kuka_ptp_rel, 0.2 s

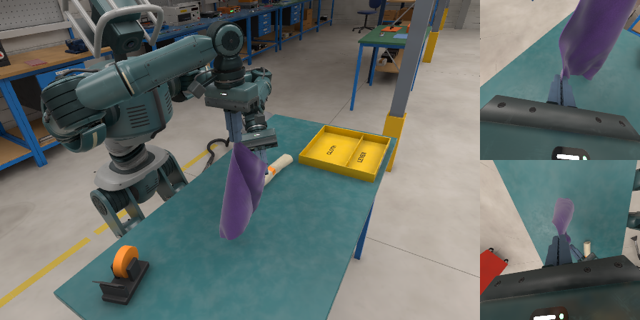R joints 117 22 -92 75 -70 102 -34, 503 -96 378, 5 0 -100, -100 2 -5, 1. L joints 75 48 -82 118 -121 46 15, 494 53 190, 50 -57 -65, -84 -52 -18, 2. Torso joints 419. Base. Camera 847 -593 693, -47 70 -53, 84 53 -5

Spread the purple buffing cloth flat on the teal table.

R: PTP_REL {A1 -1.09, A2 2.24, A3 -1.03, A4 -0.30, A5 -3.85, A6 -2.35, A7 -3.90}
R: GRIP(3.0)
L: PTP_REL {A1 8.74, A2 -5.04, A3 -0.63, A4 -7.73, A5 11.22, A6 10.77, A7 -12.13}
L: GRIP(3.4)
